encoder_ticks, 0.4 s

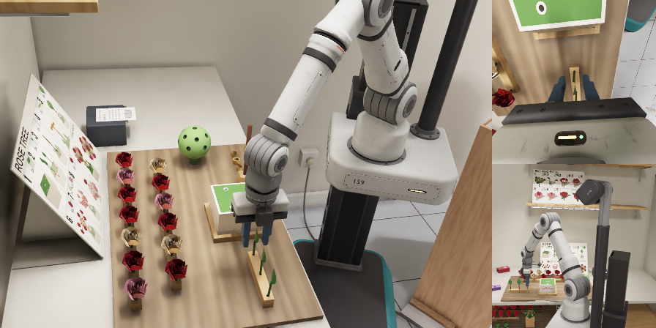R joints 32 34 106 0 40 125, 500 -281 85, 0 -1 -100, -39 92 -1, 33. Torso joints 487. Base. Camera 1344 -228 870, -82 -9 -57, -16 98 8
2418,2433,3256,2044,2499,3468,33,487,0,0,2048

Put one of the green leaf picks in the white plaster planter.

2417,2430,3257,2044,2501,3468,0,487,0,0,2048
